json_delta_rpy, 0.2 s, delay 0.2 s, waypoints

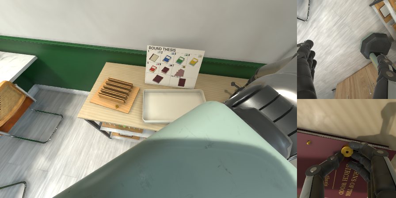R 147 -803 830, 1 0 -100, 19 -98 0, 13, tips 0 -14 144, 23 14 146, 0 17 147, -23 8 144. L 389 577 1132, 0 0 -100, 0 -100 0, 126, tips 0 76 145, 23 -74 147, 0 -74 147, -23 -74 147. Base. Head -32 58. Camera 112 -38 1553, 45 -27 -85, -52 -85 0

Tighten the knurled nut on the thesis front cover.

{"right": {"position": {"x": 0.1, "y": 1.9, "z": 0.7}, "rotation": {"roll": 0.2, "pitch": 0.3, "yaw": -10.3}, "grip": 0.01, "thumb": {"thumb_x": 0.0, "thumb_y": 7.4, "thumb_z": -2.5}, "index": {"index_x": 0.0, "index_y": -6.1, "index_z": -2.0}, "middle": {"middle_x": 0.0, "middle_y": -10.1, "middle_z": -3.4}, "ring": {"ring_x": 0.0, "ring_y": 1.5, "ring_z": 1.0}}, "left": {"position": {"x": -0.3, "y": 0.9, "z": -0.3}, "rotation": {"roll": -0.1, "pitch": -0.1, "yaw": 0.0}}, "base": {"forward": 0.0, "left": -0.1, "turn_left": 0.0}, "head": {"pan": 1.1, "tilt": 0.0}}
